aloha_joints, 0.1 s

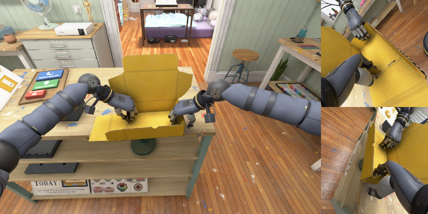R joints 81 42 -89 96 93 -51 -26, 551 -99 28, 8 -4 -100, 28 96 -2, 40, tips 15 18 124, 21 74 125, 4 74 125, -12 78 122, -27 78 108. L joints 63 34 -58 77 93 -73 -59, 597 132 19, 12 -1 -99, -2 100 -2, 0, tips 16 -42 122, 21 -53 125, 4 -52 124, -12 -51 121, -27 -50 109. Torso joints 626. Base. Head -1 42. Camera 129 -3 505, 75 -1 -67, -2 -100 0
[1.095, 0.600, -1.006, 1.343, 1.614, -1.273, -1.027, 0.00, 0.016, -0.042, 0.122, 0.021, -0.053, 0.125, 0.004, -0.052, 0.124, -0.012, -0.051, 0.121, -0.027, -0.050, 0.109, 1.420, 0.737, -1.553, 1.672, 1.626, -0.889, -0.450, 0.42, 0.015, 0.018, 0.124, 0.021, 0.074, 0.125, 0.004, 0.074, 0.125, -0.012, 0.078, 0.122, -0.027, 0.078, 0.108, 0.626, 0.000, 0.000, 0.000, -0.019, 0.731]

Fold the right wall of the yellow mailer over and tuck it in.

[1.071, 0.593, -1.023, 1.310, 1.607, -1.273, -1.045, 0.00, 0.022, -0.079, 0.099, 0.019, -0.029, 0.113, 0.005, -0.042, 0.119, -0.012, -0.046, 0.119, -0.027, -0.049, 0.109, 1.403, 0.697, -1.520, 1.570, 1.743, -0.957, -0.628, 0.35, 0.015, 0.022, 0.124, 0.021, 0.069, 0.125, 0.004, 0.072, 0.125, -0.012, 0.078, 0.122, -0.027, 0.078, 0.109, 0.625, 0.000, 0.000, 0.000, -0.018, 0.731]
